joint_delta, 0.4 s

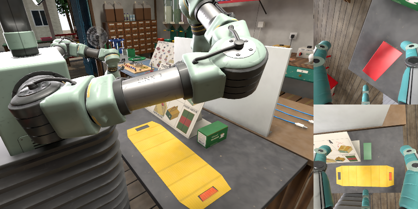R joints 101 33 -69 100 -143 128 -39, 559 -147 346, 40 7 -92, -48 -84 -27, 142, tips 0 -92 141, 79 46 141, -79 46 141. L joints 106 76 -116 122 -149 117 -29, 382 489 121, 4 40 -91, 82 -54 -20, 142, tips 0 92 140, 80 -46 141, -80 -46 141. Torso joints 366. Base. Camera 71 -599 532, 45 78 -44, 85 -52 -4

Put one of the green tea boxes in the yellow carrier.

R549385327214530530506500t500500500i500500500m500500500 L501500500501500502499500t500500500i500500500m501500500 B500500500
